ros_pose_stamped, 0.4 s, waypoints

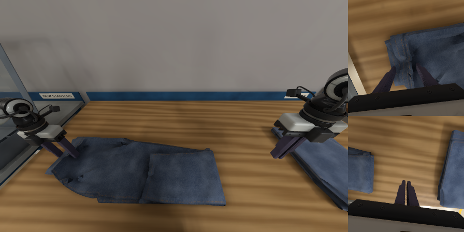R 381 -362 142, 0 0 -100, -5 -100 0, 6. L 446 485 33, -1 -6 -100, -7 -100 6, 72. Base. Head 0 40. Camera 155 0 505, 77 0 -64, 0 -100 0
right_pose: {position: {x: 0.3805, y: -0.3624, z: 0.1417}, orientation: {x: 1.000, y: -0.025, z: 0.000, w: 0.001}}
right_gripper: {position: 0.0060}
left_pose: {position: {x: 0.4460, y: 0.4851, z: 0.0331}, orientation: {x: 0.999, y: -0.036, z: -0.002, w: 0.029}}
left_gripper: {position: 0.0716}
base: {forward: 0.0000, left: 0.0000, turn_left: 0.000}
head: {pan: 0.002, tilt: 0.700}

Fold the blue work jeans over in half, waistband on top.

right_gripper: {position: 0.0080}
left_pose: {position: {x: 0.4461, y: 0.4849, z: 0.0269}, orientation: {x: 0.999, y: -0.036, z: -0.002, w: 0.029}}
base: {forward: 0.0001, left: 0.0000, turn_left: 0.000}
